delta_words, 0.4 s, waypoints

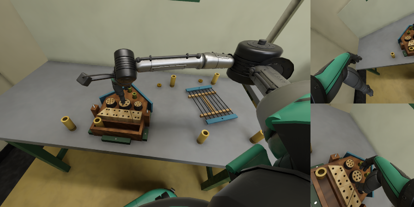R -124 362 363, 0 100 1, -42 -1 91, 43, tips 15 18 124, 24 76 125, 7 77 125, -10 41 66, -21 39 60. L -465 109 90, 0 100 0, 31 0 -95, 96, tips 15 12 123, 21 -106 124, 4 -106 125, -13 -107 122, -28 -104 102. Base. Head -28 43. Camera 506, 3 74 67, 100 -4 0

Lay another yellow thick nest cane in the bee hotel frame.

R right 155 down 1 away 26 ccw 27 tipright 1 open 1t500499500i500501500m500499500r500500500l501500499 L right 0 tipaway 0 B500500500
